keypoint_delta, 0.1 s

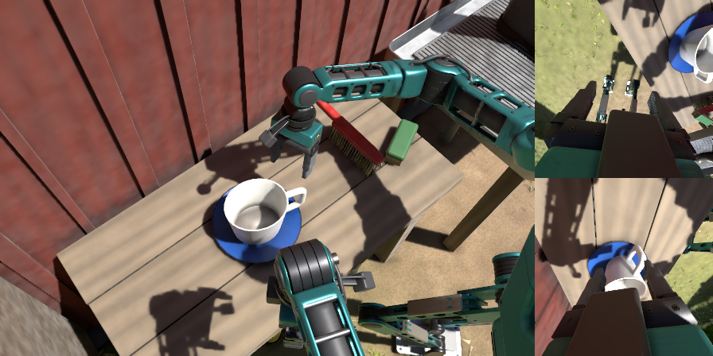R 55 905 540, -5 98 -21, 84 -7 -54, 70. L 47 779 190, 0 100 0, 11 0 99, 94. Camera 1050, 0 87 48, 100 0 0

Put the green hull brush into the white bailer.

R548504508509503519511506522 L500500500
